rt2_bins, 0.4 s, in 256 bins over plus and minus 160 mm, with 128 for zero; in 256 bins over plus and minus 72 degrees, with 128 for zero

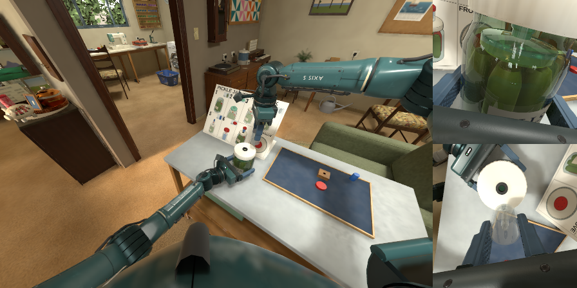R 523 -207 1038, -1 0 -100, 99 -17 -1, 35. L 534 -185 860, 43 -90 -7, -90 -43 0, 96. Base. Camera 113 -9 1370, 74 -8 -67, -11 -99 0

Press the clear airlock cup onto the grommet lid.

0 131 148 120 128 128 128 194 128 128 128 128 128 128 53 128 128 128
